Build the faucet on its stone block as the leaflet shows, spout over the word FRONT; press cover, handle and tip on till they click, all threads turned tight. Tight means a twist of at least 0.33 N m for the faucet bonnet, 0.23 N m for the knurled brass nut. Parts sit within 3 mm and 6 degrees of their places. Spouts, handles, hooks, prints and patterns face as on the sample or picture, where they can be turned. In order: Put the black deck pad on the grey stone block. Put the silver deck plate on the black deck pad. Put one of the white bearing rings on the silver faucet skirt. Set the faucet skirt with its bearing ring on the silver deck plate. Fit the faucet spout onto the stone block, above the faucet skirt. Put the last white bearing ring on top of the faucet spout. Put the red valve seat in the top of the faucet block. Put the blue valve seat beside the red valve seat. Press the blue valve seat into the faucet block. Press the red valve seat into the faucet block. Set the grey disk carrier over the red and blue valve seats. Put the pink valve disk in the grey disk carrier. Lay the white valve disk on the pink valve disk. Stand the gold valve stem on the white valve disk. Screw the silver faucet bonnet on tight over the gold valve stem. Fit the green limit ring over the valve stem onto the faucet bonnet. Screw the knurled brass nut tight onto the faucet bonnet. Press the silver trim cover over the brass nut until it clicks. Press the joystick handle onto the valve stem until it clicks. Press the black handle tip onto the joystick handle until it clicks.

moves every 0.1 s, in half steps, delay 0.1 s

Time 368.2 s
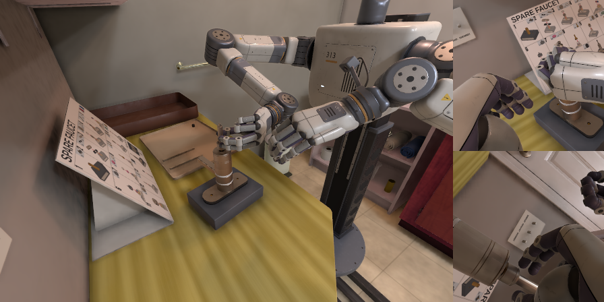C533 R494562362401501483517497401027t514526625i524567625m506568625r490541565l479539557e492522450 L530563348465589529592527530060t515491624i521416626m504416626r488415621l472413609e635558299

R500494498503502484500r500499501
R502490496505502470500l500500502
R500488498504502460500
R500488500504502456500e495480530
R498490500506502456500
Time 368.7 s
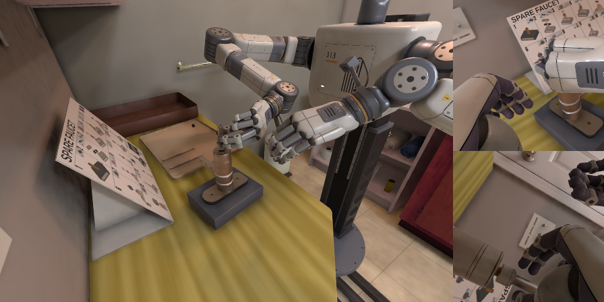C533 R494561362403521485514497401026t514526625i524567625m506568625r490540566l478539560e491520453 L530563348465589529591527530060t515491624i521416626m504416626r488415621l472413609e635558299

R498490500506502458500
R496492500506502458500
R494492500506502458500
R494492500506502456500
R494494500504502456500
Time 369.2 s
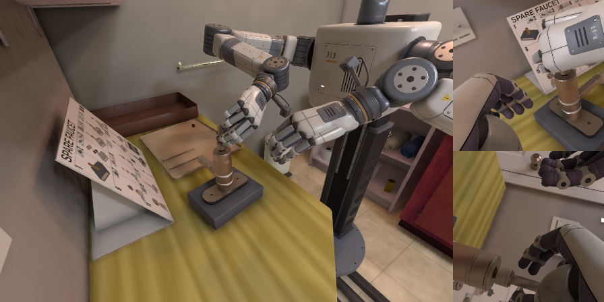C533 R494561362416554489511497401026t514526625i524567625m506568625r490540566l478539560e490517461 L530563348465589529591527530060t515491624i521416626m504416626r488415621l472413609e635558299

R494494498504502458500e499490522
R494496498504502458500
R494496498506502458500
R494496498506502458500
R492496498504502458500
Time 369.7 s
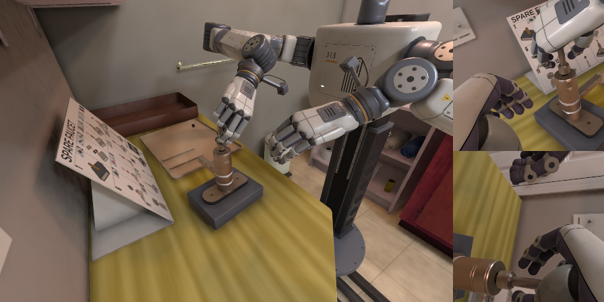C533 R494560362440580493509498400026t514526625i524567625m506568625r490540566l478539560e490515466 L531563348465589529591527530060t515491624i521416626m504416626r488415621l472413609e635558299

R492498498504502456500
R492500500504502456500
R492502500504502456500
R492504500504502458500
R492504498504502458500
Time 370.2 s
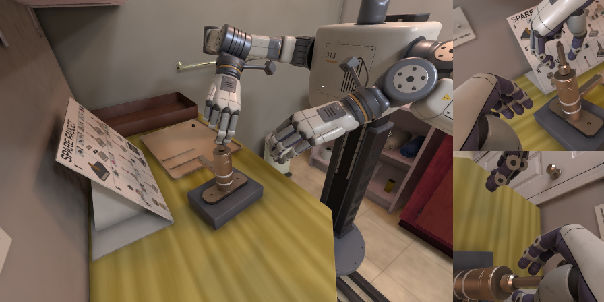C533 R493561362472596497506499400026t514526625i524567625m506568625r490540566l478539560e489518468 L530563348465589529591527530060t515491624i521416626m504416626r488415621l472413609e635558299

R492506498504502458500
R494506498504502462500
R496504500503502474500
hold
hold
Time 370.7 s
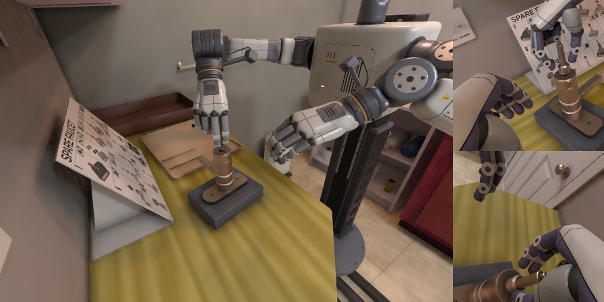C533 R493562362501600500505500400026t514526625i524567625m506568625r490540566l478539560e488524467 L530563348465589529592527530060t515491624i521416626m504416626r488415621l472413609e635558299

hold
Rt501503500m500499500
R498500502t501506500i500496500m500495500
Rt500506500
Rt500506500i500495500m500495500
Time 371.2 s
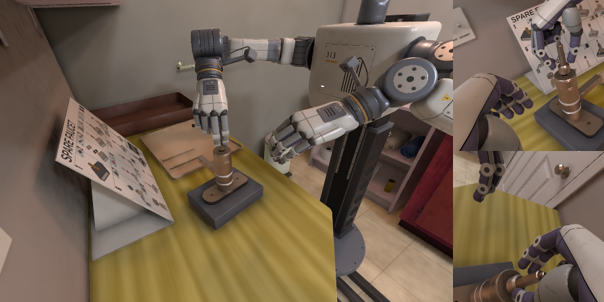C533 R493562362500600500504500400020t515530625i524565625m506565625r490540566l478539560e488524467 L530563348465589529592527530060t515491624i521416626m504416626r488415621l472413609e635558299

Rt500505500i500495500m500495500
Rt500505500i500495500m500495500
R500500500t500501500i500495500m500495500
Ri500495500m500495500
Rt500500499i500495500m500500499
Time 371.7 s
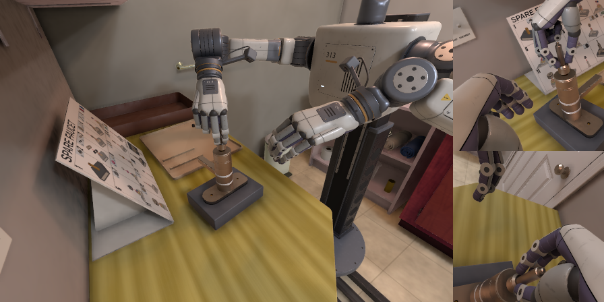C533 R493562362500600500504500400009t515534625i524558625m506558626r490540566l478539560e488524468 L530563348465589529592527530060t515491624i521416626m504416626r488415621l472413609e635558299

Ri500495500
Rt500504499i499497500m500498499
Rt502518494i498494497m500491497r500500499l501500499
Rt503527490i497490495m499487495r500500497l501500497
Rt504529488i497488494m499485493
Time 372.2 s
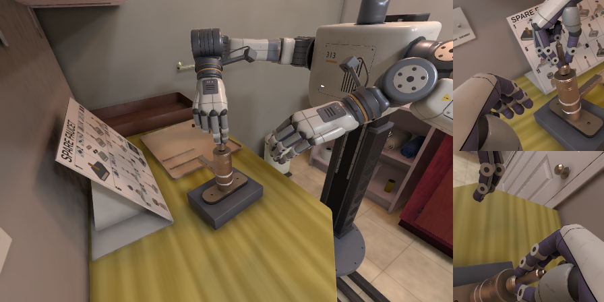C533 R493562362500600500504500400005t515536624i524554626m507557626r490540565l479539559e488524468 L530563348465589529592527530060t515491624i521416626m504416626r488415621l472413609e635558299

Rt504530487i496485493m499482491r500500497l501500497
Rt505532484i496483492m498480489r500500497
Rt506536481i496481490m497478487l500500498
R502504502t506538479i496480490r500500497l500500498e500496504
R502516502l500500498e500498502
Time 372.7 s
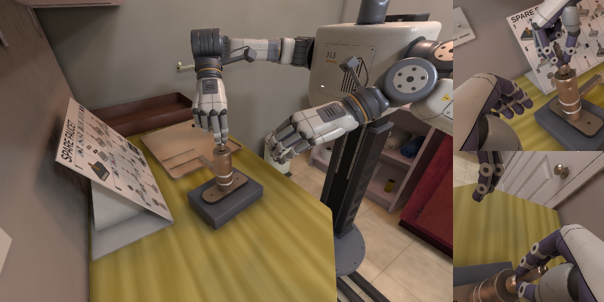C533 R493562362500600500505500400003t514538624i523554625m507556625r490540560l479540555e488524468 L530563348465589529592527530060t515491624i521416626m504416626r488415621l472413609e635558299

R502528504r500501497l500501498
R500530504
hold
Rt507538478m498481489r499501499l500501498
R500528502
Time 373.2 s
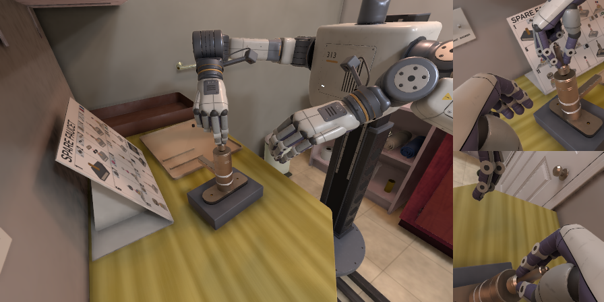C533 R493562362500600498504498400002t514538624i522555625m506556624r490541557l479541552e488524468 L531563348464589529591527530060t515491624i521416626m504416626r488415621l472413609e635558299

hold
R498528504498500500500m499481490r500501499
R498530506488500502500
R498532510478500505500
R499534512474500507500
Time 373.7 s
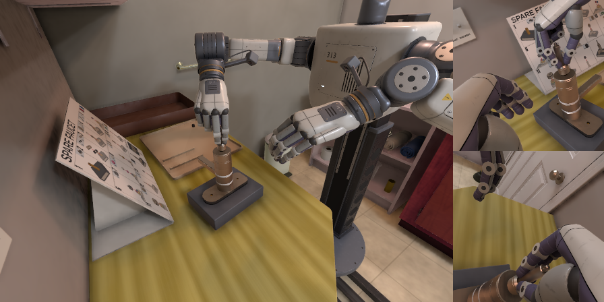C533 R493562363497599490505490401002t514538623i522555625m506556624r490542556l478541551e487526473 L531563349464589529591527530060t515491624i521416626m504416626r488415621l472413609e635558299

R498536510478500505500
R498540504490500502500
R498542500
hold
hold
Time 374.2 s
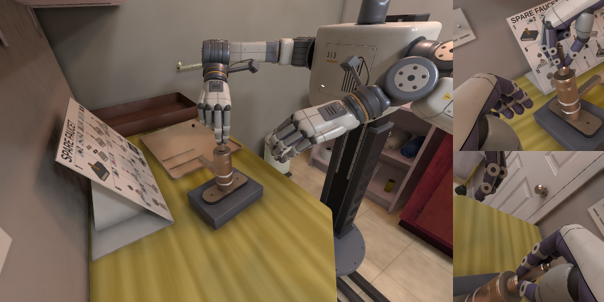C533 R493563364494597478505478403002t514539623i522555625m506556624r490542556l478541551e487529479 L531563349464589529591527530060t515491624i521416626m504416626r488415621l472413609e635558299

R496540500
hold
R496536500
R496522500
R496506498
R498502498
R498504500
hold
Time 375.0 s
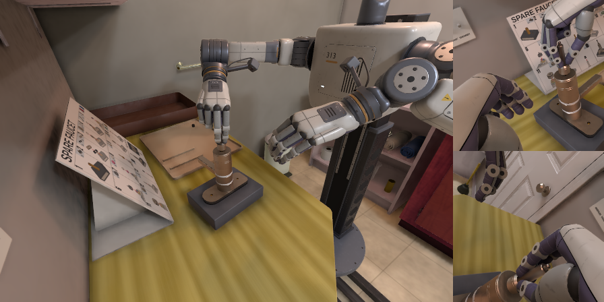C533 R493562364495598480505480402002t514539623i522556625m506556625r490542556l478541551e487528478 L531563348465589529592527530060t515491624i521416626m504416626r488415621l472413609e635558299

hold
hold
R500500500
R500498500
hold
Rt505533482i497480491m499482490r500501499
